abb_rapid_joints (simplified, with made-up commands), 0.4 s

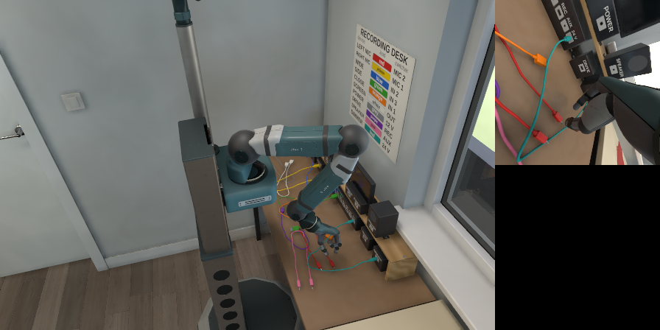R joints 24 76 138 -77 -36, 329 -131 64, 2 -40 -92, 100 7 -1, 11, tips 15 28 125, 15 65 126, 7 43 74. Torso joints 772. Base. Camera -76 -1004 1219, 11 79 -60, 98 -20 -9
MoveAbsJ [24.4,76.0,138.4,-76.8,-36.5], v10, fine, tool0;
g_MoveTo 10.7;
Set_thumb [15.1,28.5,124.6];
Set_index [14.9,65.2,125.7];
Set_middle [6.6,43.1,73.9];
Set_torso [771.8];
Set_base [0.0,0.0,0.0];

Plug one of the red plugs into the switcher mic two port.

MoveAbsJ [24.9,79.5,136.0,-78.9,-36.6], v40, fine, tool0;
Set_thumb [15.2,28.4,124.8];
Set_index [14.8,65.2,125.7];
Set_middle [6.5,43.2,74.1];
